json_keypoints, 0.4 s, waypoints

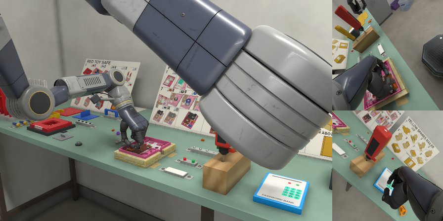R 436 -353 130, 0 0 -100, 99 17 0, 4, tips 18 33 106, 18 61 108, 6 44 74, -10 40 66, -21 39 59. L 480 88 46, 0 10 -99, 1 99 10, 0, tips 18 -34 107, 19 -54 108, 7 -45 63, -10 -43 55, -22 -42 51. Base. Camera -206 -532 428, 79 55 -27, 57 -82 -1
{"right": {"points": [435.4, -353.3, 249.9, 423.6, -355.2, 129.9, 447.6, -351.1, 130.0], "thumb": [17.9, 32.9, 106.3], "index": [17.9, 61.0, 108.2], "middle": [6.5, 43.6, 74.2], "ring": [-9.9, 40.1, 66.0], "little": [-21.5, 38.8, 59.3]}, "left": {"points": [480.0, 76.2, 165.3, 479.8, 98.4, 46.9, 479.7, 78.2, 44.9], "thumb": [17.9, -34.3, 106.7], "index": [19.4, -54.4, 108.0], "middle": [6.8, -44.7, 62.8], "ring": [-9.7, -43.4, 55.5], "little": [-21.9, -41.8, 50.8]}, "base": [0.0, 0.0, 0.000]}

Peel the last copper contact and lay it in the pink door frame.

{"right": {"points": [434.8, -353.4, 250.2, 422.7, -355.4, 130.2, 447.4, -351.1, 130.3], "thumb": [18.0, 32.2, 106.3], "index": [18.6, 60.9, 108.2], "middle": [6.4, 43.8, 73.7], "ring": [-10.0, 40.7, 65.5], "little": [-21.2, 38.9, 59.3]}, "left": {"points": [478.7, 75.9, 162.7, 479.7, 97.9, 44.3, 479.6, 78.0, 42.3], "thumb": [18.3, -39.4, 104.3], "index": [20.0, -49.9, 105.6], "middle": [6.8, -44.4, 63.0], "ring": [-9.8, -43.7, 55.3], "little": [-21.3, -40.9, 51.6]}, "base": [-0.3, 0.0, 0.000]}
